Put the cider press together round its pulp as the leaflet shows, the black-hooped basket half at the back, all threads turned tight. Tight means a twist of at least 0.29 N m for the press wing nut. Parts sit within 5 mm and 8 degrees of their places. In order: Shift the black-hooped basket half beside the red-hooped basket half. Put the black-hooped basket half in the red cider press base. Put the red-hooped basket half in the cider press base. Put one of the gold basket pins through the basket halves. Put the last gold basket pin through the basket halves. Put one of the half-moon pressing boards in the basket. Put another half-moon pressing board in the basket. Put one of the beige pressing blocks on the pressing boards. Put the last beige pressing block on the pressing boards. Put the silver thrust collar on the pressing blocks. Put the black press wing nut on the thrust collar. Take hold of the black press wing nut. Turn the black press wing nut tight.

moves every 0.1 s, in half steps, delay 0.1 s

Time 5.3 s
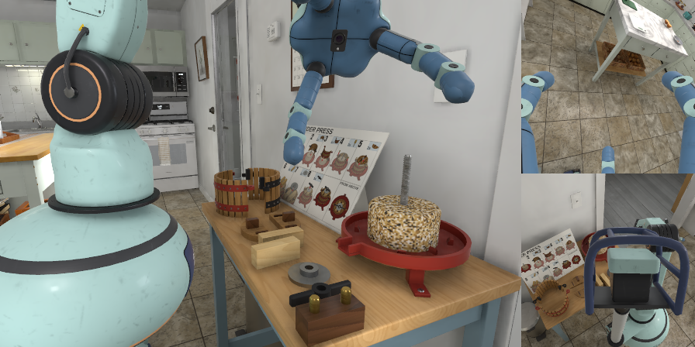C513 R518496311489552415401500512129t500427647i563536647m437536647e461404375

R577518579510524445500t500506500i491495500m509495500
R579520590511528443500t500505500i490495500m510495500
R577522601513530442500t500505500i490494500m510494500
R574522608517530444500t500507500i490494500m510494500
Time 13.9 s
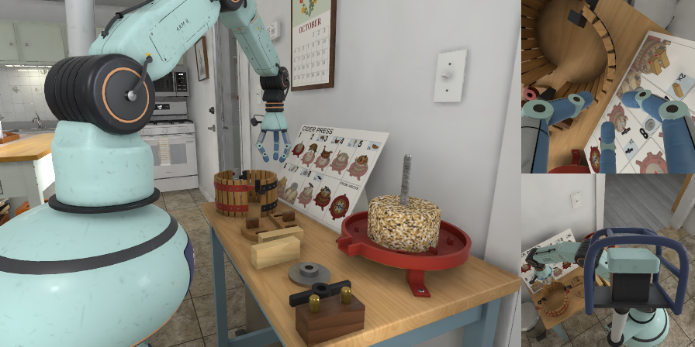C513 R511543504500600500594500534040t500472646i524514647m476514646e476437438

hold
R500508498
R502518498
R502532498
R500542500
R500548500
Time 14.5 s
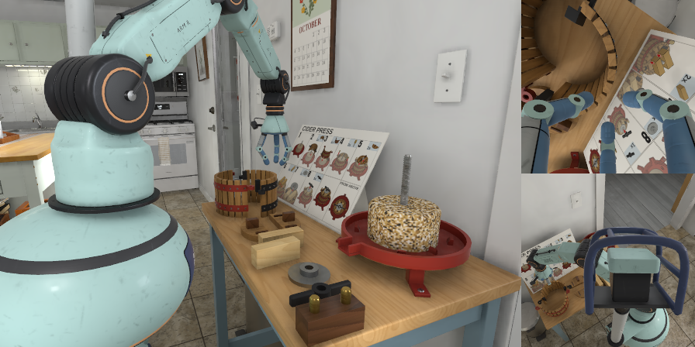C513 R511547504500600500594500534040t500472646i524514647m476514646e477438439

R500548500
R500544498
R500538500502502498500t500505500i495497500m505498500
R500528500t500511500i490494500m510495500
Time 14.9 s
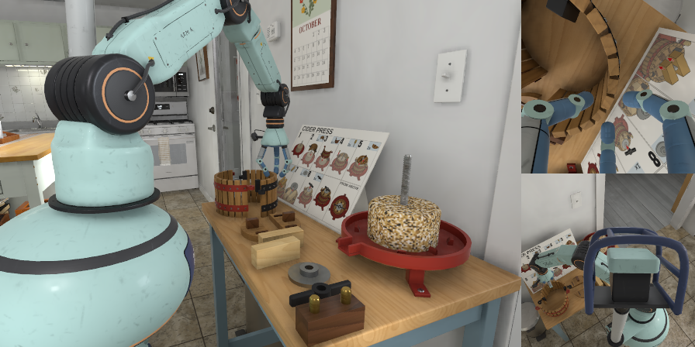C513 R511557504500600500594500534040t500472646i524514647m476514646e478443442

R500514500500500500500t500511500i490494500m510495500
Rt500503499i495497498m505497498
R500502500t500514494i482490490m518490490
Rt500519490i477487485m522487485
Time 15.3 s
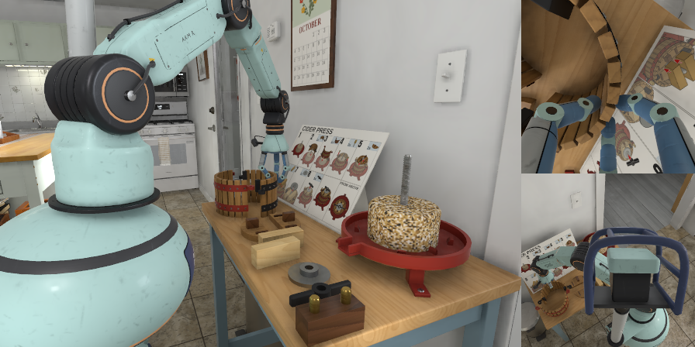C513 R511561504500600500594500534020t500482646i515509646m485509646e479445443

Rt500526485i471484478m528483478
Rt500530479i474482475m525482476
Ri474482474m526482475
Rt500530480i474482474m527482475
Rt500529480
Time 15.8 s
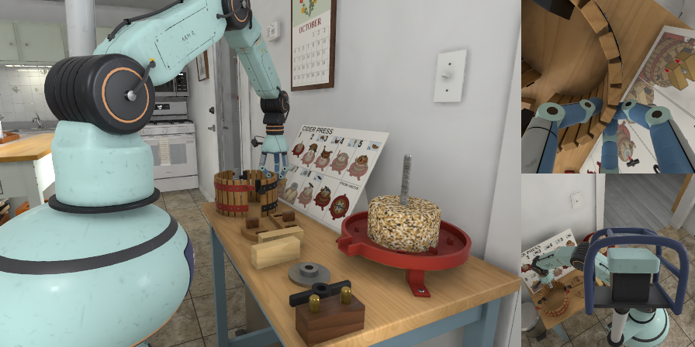C513 R511561504500600500594500534004t500485645i505506641m494506641e479445443

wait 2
R500496500
R500490500
R500476500
R498462500
R498444500
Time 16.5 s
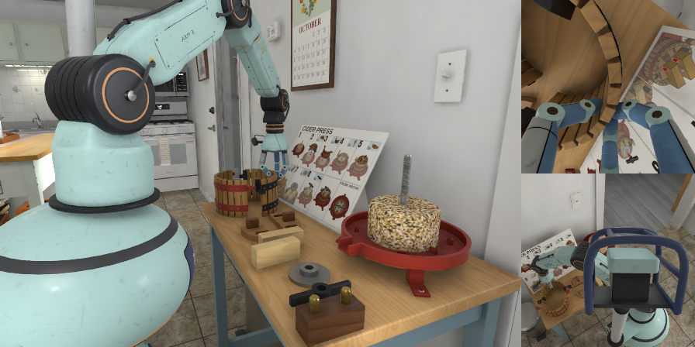C513 R511559504500600500594500534004t500485645i505506641m495506641e479444443

R500432498
R503426493500498502500
R506426487498496502500
R515430471498490502500
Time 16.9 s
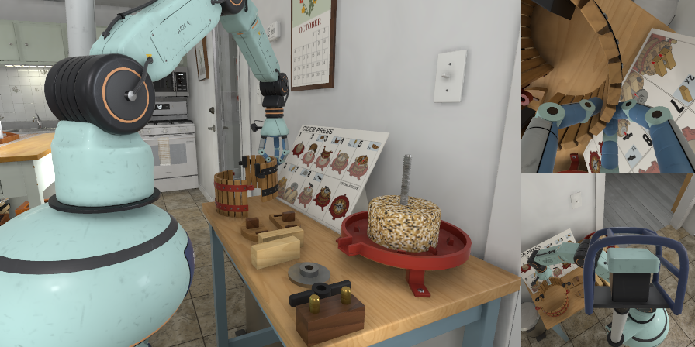C513 R511546503500600500594499534004t500485645i505506641m495506641e476437438

R522438455499482504500
R529442439497476505500
R533448430495474505500
R536456424497470505500m527482474
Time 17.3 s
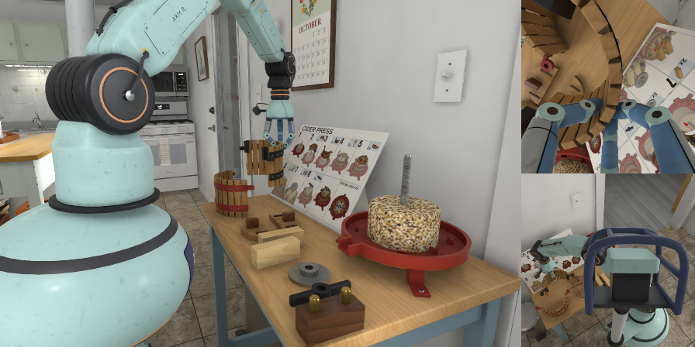C513 R516532494499600499589501546004t500485645i505506641m495506641e476429430

R539464421497464505500
R543474418499456504500
R545484418498452502500
R547490417498450500500
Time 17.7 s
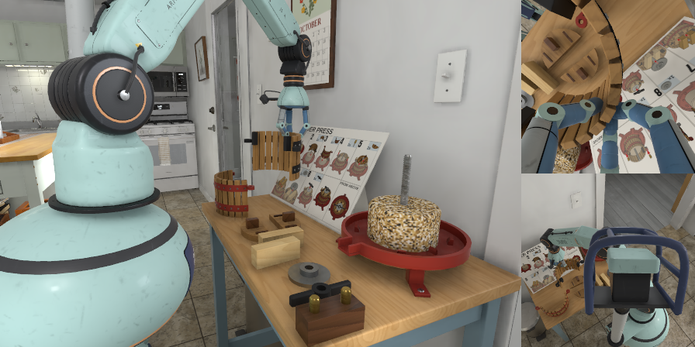C513 R524525477497600498574504568004t500485645i505506641m495506641e478422419

R549494417498448500500
R552494420498448500500
R555494426498454500500
R563494437498466500500
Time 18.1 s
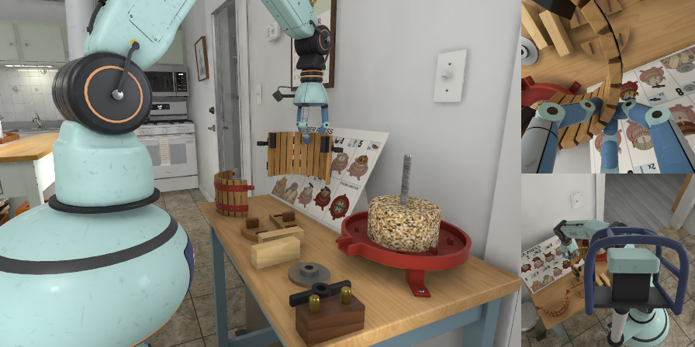C513 R535524460498600496543504590004t500485645i505506641m495506641e480419411

R573498449498478500500
R584500463498490500500
R593500474
R593500477
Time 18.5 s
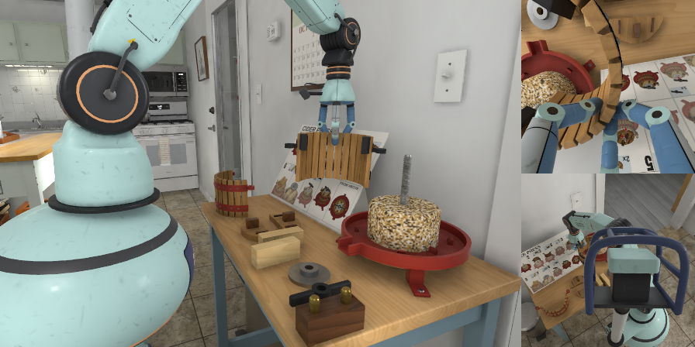C513 R551523448498600496526505596004t500485645i505506641m495506641e487422407

R595500477500504498500
R589500474500510498500
R580500470498518500500
R570500464500530500500
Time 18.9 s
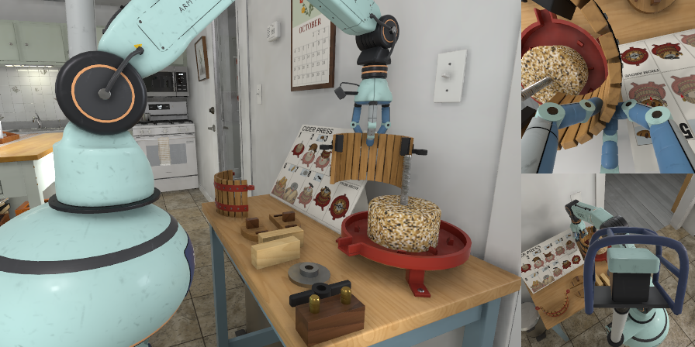C513 R571523443498600496529505595004t500485645i505506641m495506641e499432407

R563502459500542498500
R554500455500552498500
R548502452498556498500
R548502452498558498500
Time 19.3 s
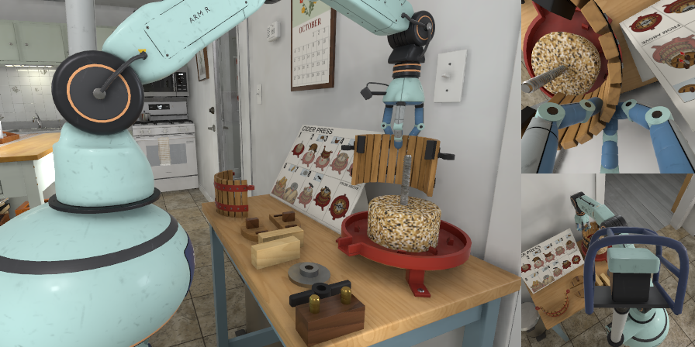C513 R585524434497600497556505583004t500485645i505506641m495506641e508441404

R546502452498558500500
R544500455500554500500
R537500462500544500500
R525500473498532500500
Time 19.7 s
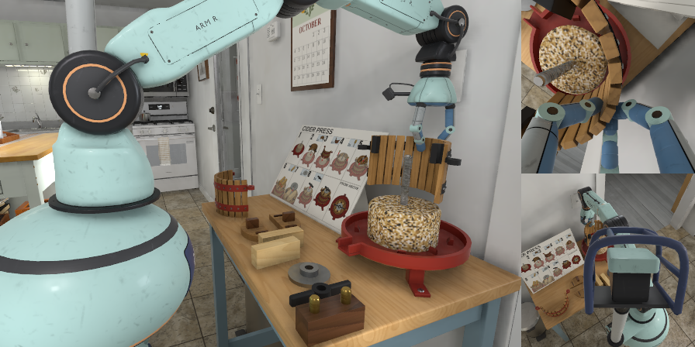C513 R595525424496600498585505552004t500485645i505506641m495506641e515448400

R515500483498522500500
R507498493
hold
hold
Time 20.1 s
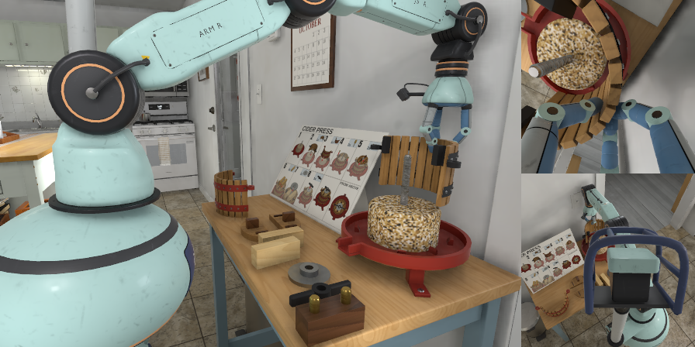C513 R599525419495600498593505536004t500485645i505506641m495506641e518453398

hold
R498504498498500500500
R495510495498500498500
R495522495497498496500
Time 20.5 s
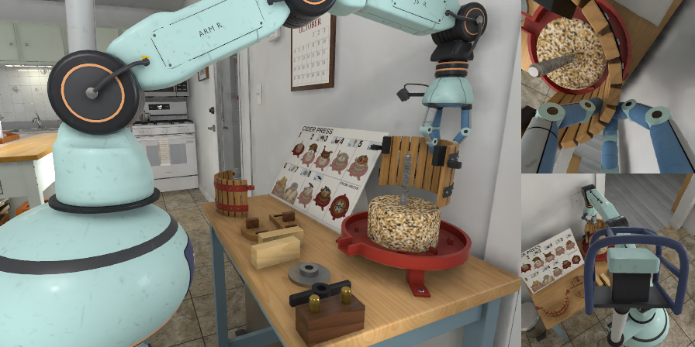C513 R599525419495600498593505536004t500485645i505506641m495506641e518453398

R493532495
R496542499498500498500
R498544498
R500544500
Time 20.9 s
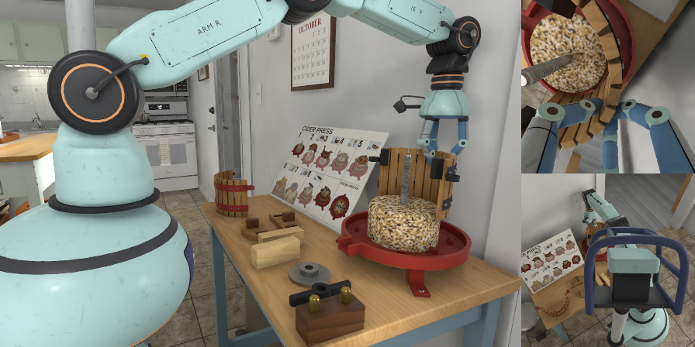C513 R598533418498600496593503537004t500485645i505506641m495506641e517451398

R500546500
R498546500
R498542498
R498536498
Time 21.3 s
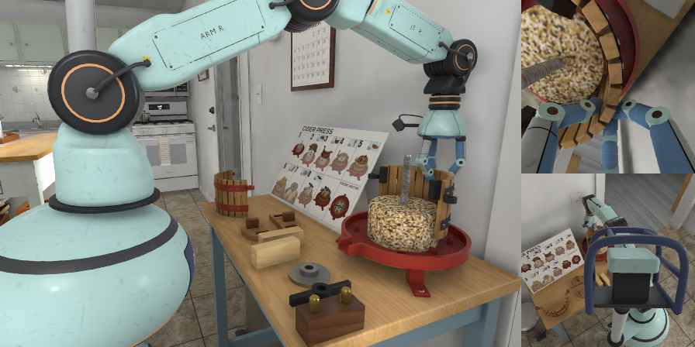C513 R598543418498600496593503537004t500485645i505506641m495506641e519455399

R498526500
R498512500
hold
hold
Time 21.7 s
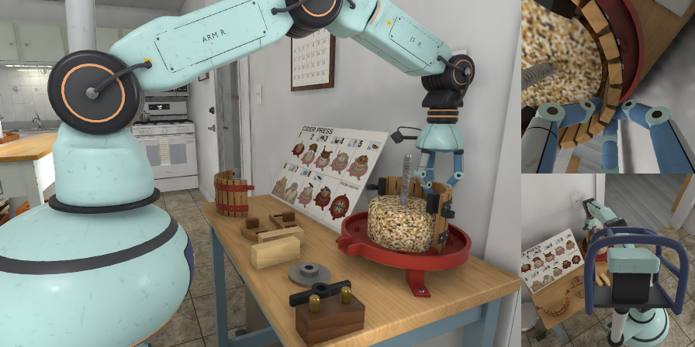C513 R598549418498600496593503537004t500485645i505506641m495506641e520457399

R500502500t500523486i479485482m521485482
Rt500508496i492494495m508495495
Rt500499500i501500500m499500500
Rt500497500i503502500m497502500
Rt500495500i504503500m496502500
Rt500492500i509504502m491504502
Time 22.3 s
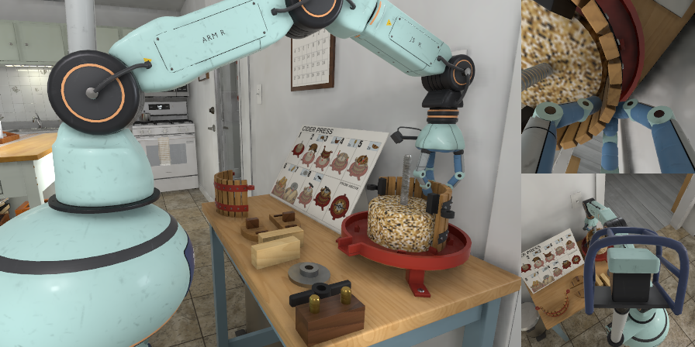C513 R598549418498600496593504537010t500483645i507508642m492508642e520457399

Rt500493501i513504504m488504504
R500498500t500496501i511503504
Rt500499501m493502503
hold
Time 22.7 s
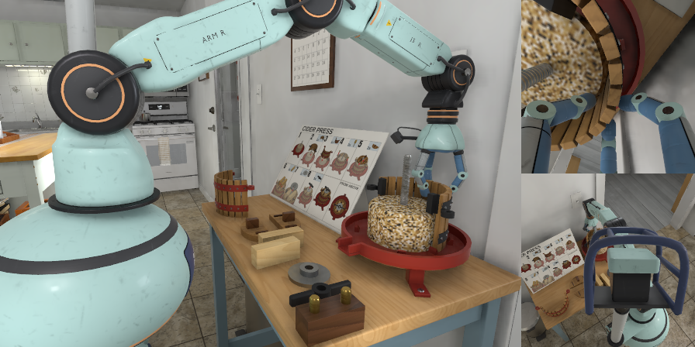C513 R598549418498600496593504537030t500475646i519512645m481512645e520457399

Ri502500501
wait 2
R500492500
R500480500
R498464500
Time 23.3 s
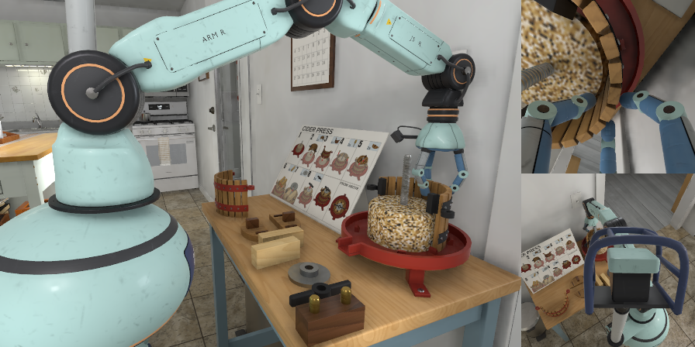C513 R598548418498600496593504537033t500475646i521512647m479512646e520457399

R495454503502500498500t500497500i503502500m497502500
R480452514503500493500
R465460527504500489500
R445476541505500485500
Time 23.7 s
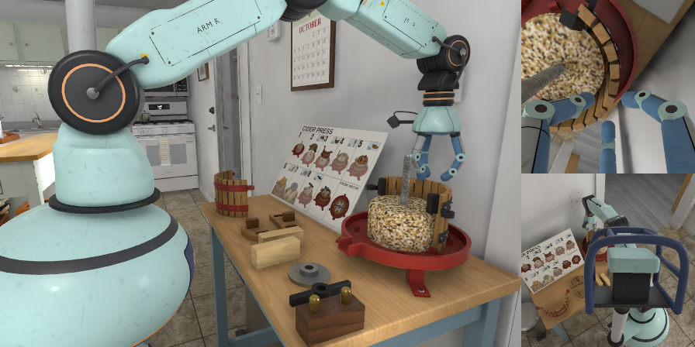C513 R595538420501600497593500537038t500473646i524513647m477514646e516450399

R427490553508500480500m499500500
R416498561513500475500
R411502565517500474500
R410506563518500476500
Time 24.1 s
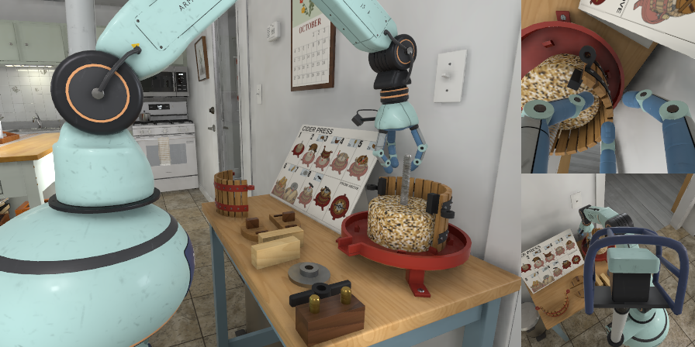C513 R579537433518598505591481536039t500472646i524514647m476514646e502432401

R410508563520500478500
R411506565521500482500
R413506564520498486500
R415506566514496497500
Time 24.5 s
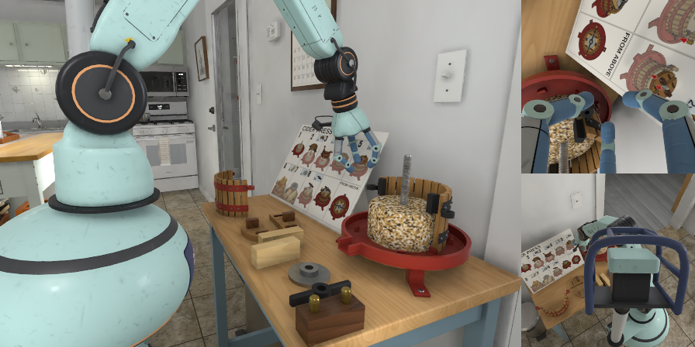C513 R561538447533592519587462532039t500472646i524514647m476514646e488420403

R413506566507496507500
R416506568506496509500
R416506568506496509500
R414506568504496509500
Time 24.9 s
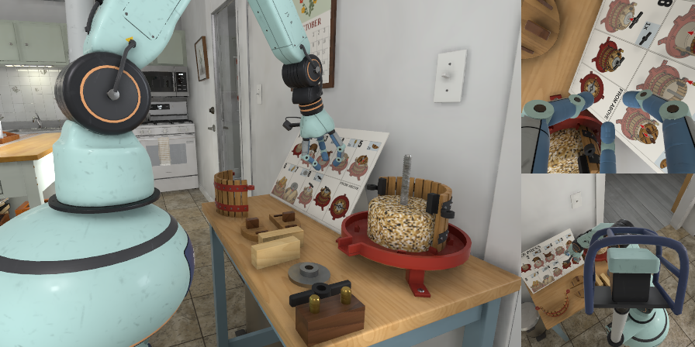C513 R542539461530592525587462532039t500472646i524514647m476514646e480417407

R414506568504496511500
R414506568501496514500
R415506566495498517500
R418506567488500521500
